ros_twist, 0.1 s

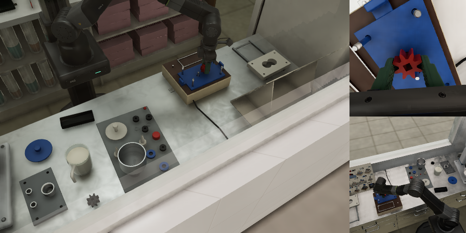R 486 475 111, 0 0 -100, 93 -36 0, 42. Base. Camera 1291 -200 1099, -51 33 -80, 51 86 3

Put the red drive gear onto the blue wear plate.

twist: {linear: {x: 0.009, y: 0.000, z: -0.021}, angular: {x: 0.00, y: 0.00, z: 0.00}}
gripper: {position: 0.032}
cmd_vel: {linear: {x: 0.000, y: 0.000}, angular: {z: 0.00}}
